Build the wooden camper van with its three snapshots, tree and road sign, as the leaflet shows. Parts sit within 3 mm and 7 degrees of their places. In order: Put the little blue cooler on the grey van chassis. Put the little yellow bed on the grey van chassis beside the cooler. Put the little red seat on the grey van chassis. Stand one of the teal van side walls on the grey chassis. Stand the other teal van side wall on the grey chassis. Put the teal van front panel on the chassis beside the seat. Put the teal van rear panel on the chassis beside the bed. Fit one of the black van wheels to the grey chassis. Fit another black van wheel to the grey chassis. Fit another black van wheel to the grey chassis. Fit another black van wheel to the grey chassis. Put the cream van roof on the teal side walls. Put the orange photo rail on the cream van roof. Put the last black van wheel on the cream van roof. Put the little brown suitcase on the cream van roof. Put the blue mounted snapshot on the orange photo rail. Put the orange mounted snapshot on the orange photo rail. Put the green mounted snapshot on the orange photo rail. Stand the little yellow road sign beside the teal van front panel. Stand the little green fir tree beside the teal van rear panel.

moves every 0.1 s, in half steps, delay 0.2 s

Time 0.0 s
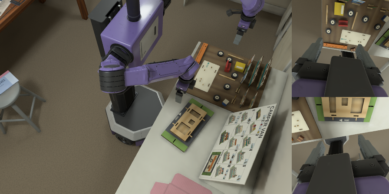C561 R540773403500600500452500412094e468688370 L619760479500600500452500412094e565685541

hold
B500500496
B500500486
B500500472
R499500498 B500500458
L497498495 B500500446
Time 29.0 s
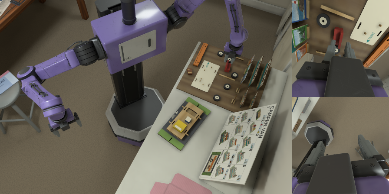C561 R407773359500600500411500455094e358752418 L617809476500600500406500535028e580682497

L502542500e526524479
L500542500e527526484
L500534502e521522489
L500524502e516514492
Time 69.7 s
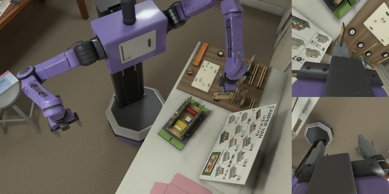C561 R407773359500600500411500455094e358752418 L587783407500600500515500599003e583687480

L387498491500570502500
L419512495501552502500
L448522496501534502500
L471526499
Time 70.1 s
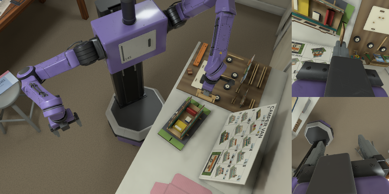C561 R407773359500600500411500455094e358752418 L567781406501600500556500583003e582686477

L488522499
hold
L498506500
hold
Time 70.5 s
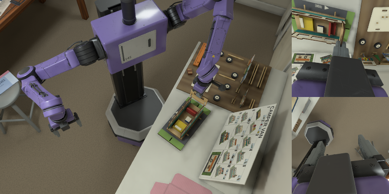C561 R407773359500600500411500455094e358752418 L562785405500600500565500576003e582687474

hold
hold
L500506500
L500512502
L500520502
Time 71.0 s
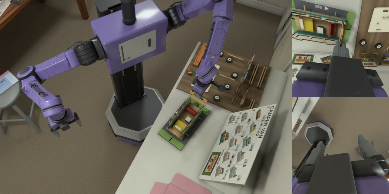C561 R407773359500600500411500455094e358752418 L561785405500600500565500576003e582687474

L500526500
L500532500
L500534500
L500534500498500500500
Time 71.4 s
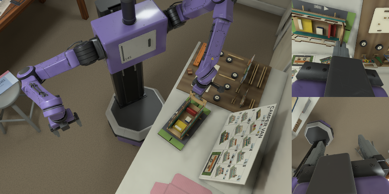C561 R407773359500600500411500455094e358752418 L561789405500600501565500576003e582688472

L500532500
L500526500
L502520500
L500516500
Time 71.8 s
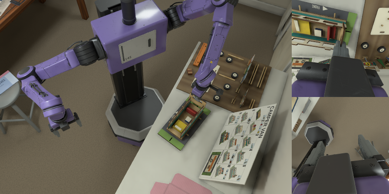C561 R407773359500600500411500455094e358752418 L561794405500600500565500576003e582690470

L500514500
L500512500
L500510500
L500508500
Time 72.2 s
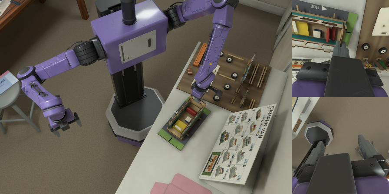C561 R407773359500600500411500455094e358752418 L561797405500600500565500576003e582691469

hold
hold
hold
L500508500
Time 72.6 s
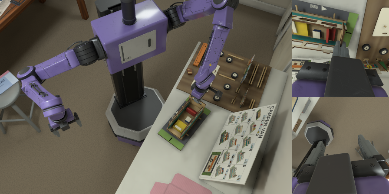C561 R407773359500600500411500455094e358752418 L561798405500600500565500576003e582691468

L500516500
L500526500
L500530500
L500530500
L500526500
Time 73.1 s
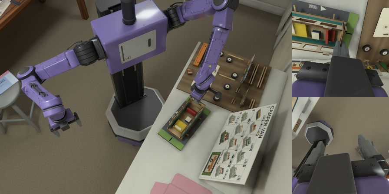C561 R407773359500600500411500455094e358752418 L561801405500600500565500576003e582692466

L500520500
L500512500
hold
L500504502
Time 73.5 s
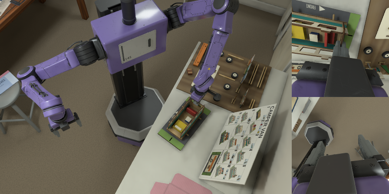C561 R407773359500600500411500455094e358752418 L561805405500600500565500576003e582694464

hold
hold
L500504502500500500512
hold
hold
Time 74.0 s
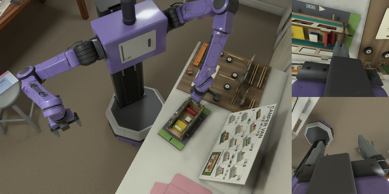C561 R407773359500600500411500455094e358752418 L561805405500600500565500576015e582694464

hold
L500498500
L500492500
L502482500
L504466501500498500500
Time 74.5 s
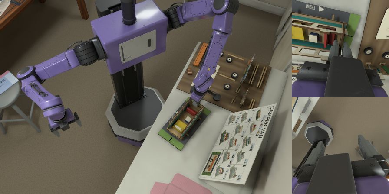C561 R407773359500600500411500455094e358752418 L561805405500600500565500576015e582694464

L510452502500494500509
L523448506500482500500
L543452510500466500500
L570468517500444500500
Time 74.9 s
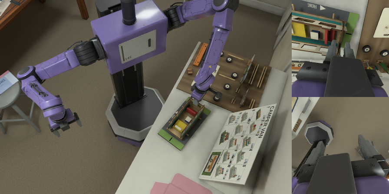C561 R407773359500600500411500455094e358752418 L563799406500600500562500578024e582691468

L593482523500426500500
L609494526500414500500e511494538
L617500528500408500500
L621504529500404500500
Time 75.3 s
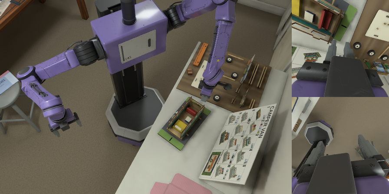C561 R407773359500600500411500455094e358752418 L573795408500600499538501593024e583689473

L622506530500402500500
L622506530500402500500
L621506529500404498500
L621504529500404498500
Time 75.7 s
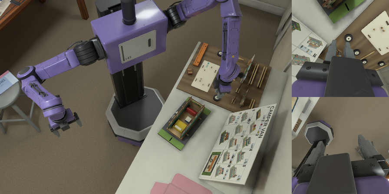C561 R407773359500600500411500455094e358752418 L594795413500600499479501598024e585688479

L621506529500404498500
L615508528500408500500
L605514525500418500500
L584520520500434500500
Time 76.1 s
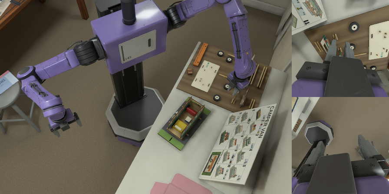C561 R407773359500600500411500455094e358752418 L613796418500600499433501574024e586690479

L560526515500452500500
L535526508500470500500
L517522504
hold
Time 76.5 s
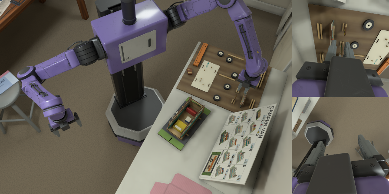C561 R407773359500600500411500455094e358752418 L624800421500600499413500550024e588693476

hold
hold
L500502502
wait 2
L500500500
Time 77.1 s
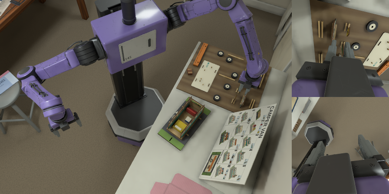C561 R407773359500600500411500455094e358752418 L625802421500600499412500547024e589694476

hold
L502500499
L509502496
L517508490
L526514486
L529524484500502500500
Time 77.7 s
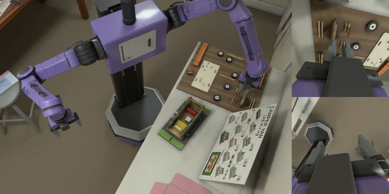C561 R407773359500600500411500455094e358752418 L626802421500600499412500548024e589695475

L529532484
L521540489
L512542493
L505536497
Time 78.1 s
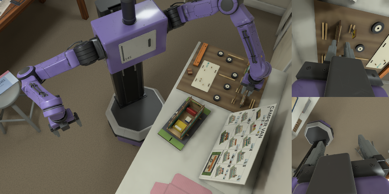C561 R407773359500600500411500455094e358752418 L630806418500600500412500548024e592700472

L502528499
L500518500
hold
hold
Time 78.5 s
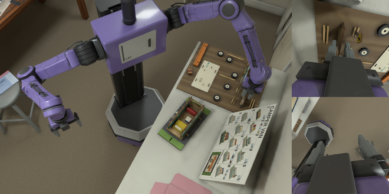C561 R407773359500600500411500455094e358752418 L631811418500600500412500548024e593703470

hold
L500500500500500500476
hold
hold
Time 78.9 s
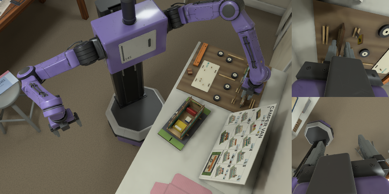C561 R407773359500600500411500455094e358752418 L631812418500600499412500548024e593703470

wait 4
L500492500
L500484500
L500468500
L496452499502498500500
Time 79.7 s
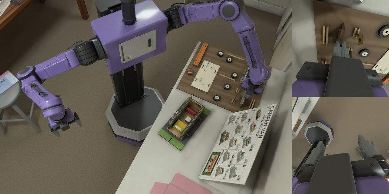C561 R407773359500600500411500455094e358752418 L631812418500600499412500548003e593703470

L485436494502494500500
L468426486502488500500
L445422474500478500500
L424422465500470500500e448442496
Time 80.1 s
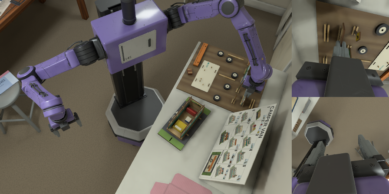C561 R407773359500600500411500455094e358752418 L630804417500600500412500547003e590698472

L404428456500462500500
L391438451500458500500
L381450447501454502500
L376462443500452502500
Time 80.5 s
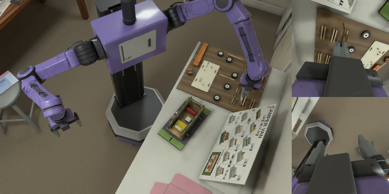C561 R407773359500600500411500455094e358752418 L618792411501600499405501532003e580688470

L372470440500450502500
L371474440500450502500
L371474440500450502500
L371476440500450502500
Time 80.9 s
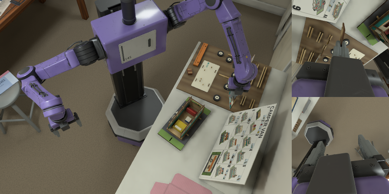C561 R407773359500600500411500455094e358752418 L599786402501600500400501506003e567682464

L371478440500450500500
L369480439500450500500
L369484439500450500500
L369488439500448502500
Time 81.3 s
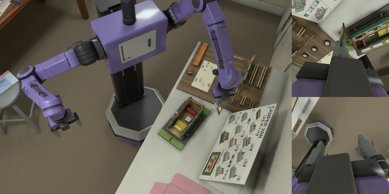C561 R407773359500600500411500455094e358752418 L579782393501600500402501478003e552680457

L368492441500448502500e437514470
L369496439500448502500e460518472
L368498441500450502500e478522472
L374500441500452502500e485524468
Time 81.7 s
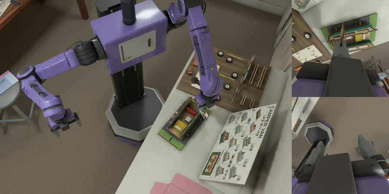C561 R407773359500600500411500455094e358752418 L561780384501600500411501455003e542681453

L387504448500456502500e492528467
L406512457500462502500e498530467
L433522469498472501500e507528471
L460528480e516524477
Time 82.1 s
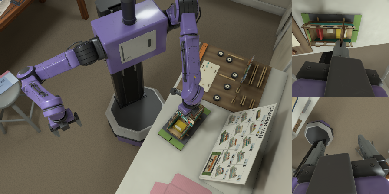C561 R407773359500600500411500455094e358752418 L538780374500600501428501431003e538686447

L480528491498492500500e518518484
L493522496e519514488
hold
L500506500
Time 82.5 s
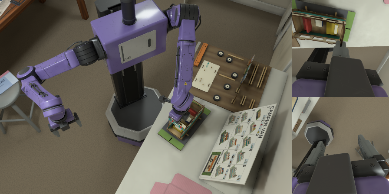C561 R407773359500600500411500455094e358752418 L531784370500600500435500424003e540689443

hold
hold
hold
L502506500
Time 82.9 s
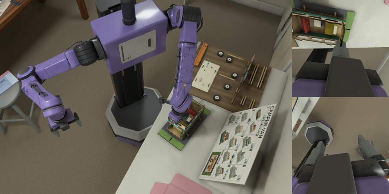C561 R407773359500600500411500455094e358752418 L531786370500600500435500424003e541690443

L502510499
L502520499
L500526498
L500532500
L500534500
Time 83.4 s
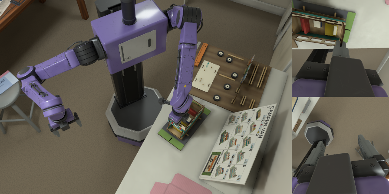C561 R407773359500600500411500455094e358752418 L532788370500600500435500424003e541691442

L500534500
L500532500e509516488
L500526500e513514489
L500520500e516512492
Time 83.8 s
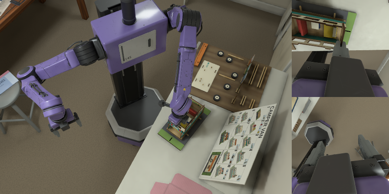C561 R407773359500600500411500455094e358752418 L532793370500600500435500424003e541693441

L500516500e512510495
L500512502e507508496
L500512502
L500510502
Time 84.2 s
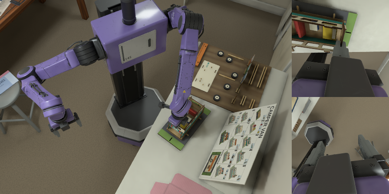C561 R407773359500600500411500455094e358752418 L532796370500600500435500424003e543695439

L500508500
hold
hold
hold
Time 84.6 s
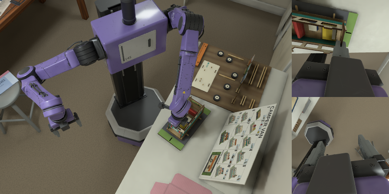C561 R407773359500600500411500455094e358752418 L532798370500600500435500424003e543696439

L500508500
L502516500
L502526500
L500532500
L500530500
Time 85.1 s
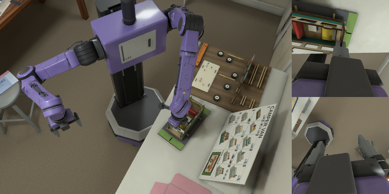C561 R407773359500600500411500455094e358752418 L532799370500600500435500424003e543697438

L500528502
L500518500
L500514500
hold
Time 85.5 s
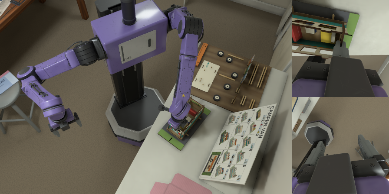C561 R407773359500600500411500455094e358752418 L532804370500600500435500424003e543699436

hold
hold
L500504500500498500512
hold
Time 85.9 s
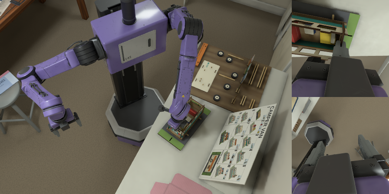C561 R407773359500600500411500455094e358752418 L532805370500600500435500424003e543699436

hold
L502500500500500500500
hold
L500492500
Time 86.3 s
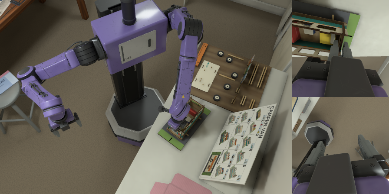C561 R407773359500600500411500455094e358752418 L532805370501600500435500424015e543699436

L500482500500500500535
L501462502500502498500
L506446508501506496500
L520436517502516492500
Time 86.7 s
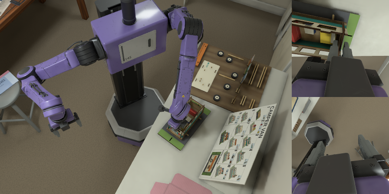C561 R407773359500600500411500455094e358752418 L532804370501600500435500424033e543699436

L536436529501530486500
L557444547505548479500
L574456561507562471500e515448549
L587466573512572466500
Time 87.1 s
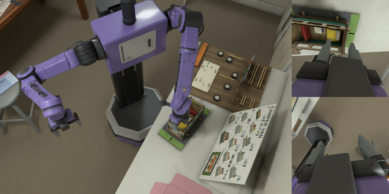C561 R407773359500600500411500455094e358752418 L536793374507600500426505433050e543691442

L594474578517578463500
L598480581522580462500
L600484582526580461500
L600488582530578462500
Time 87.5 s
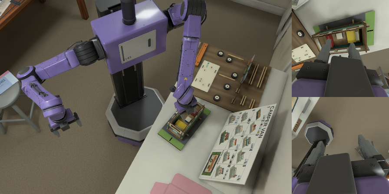C561 R407773359500600500411500455094e358752418 L550788385526597500408524469050e546683451

L600492582534576461500e509474539
L599496584538574462500e511480531
L599502584542574461500e508486525
L600512582546572462500e503492513
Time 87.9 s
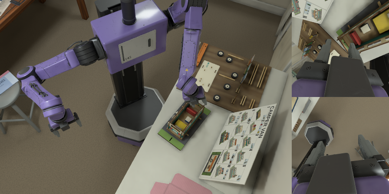C561 R407773359500600500411500455094e358752418 L566787398545589501412545513050e547679457

L600522582551568461500e498502500
L600532582553564461500e494510484
L599540584557562460500e489520469
L597544583559560461500e489528454
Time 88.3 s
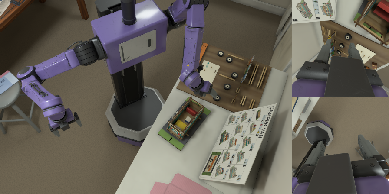C561 R407773359500600500411500455094e358752418 L581790411563578502435551556050e548678458

L597546583563558462500
L597546583565554462500
L595546585567550463500e509564430
L586548585566544465500e529574433
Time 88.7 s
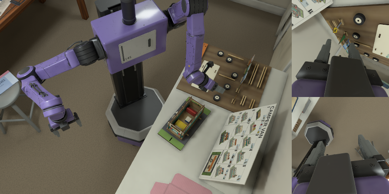C561 R407773359500600500411500455094e358752418 L597797424578562502468537587050e546683451

L577548580559538469500e532580436
L557548569547528474500e523580440
L540544555535520482500e524572452
L520536536521512489500e530556470
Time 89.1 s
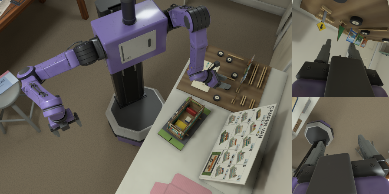C561 R407773359500600500411500455094e358752418 L609804437588547502492510599050e550695441

L509528521e532538485
L504518509505502497500e522522493
Le513510499
hold
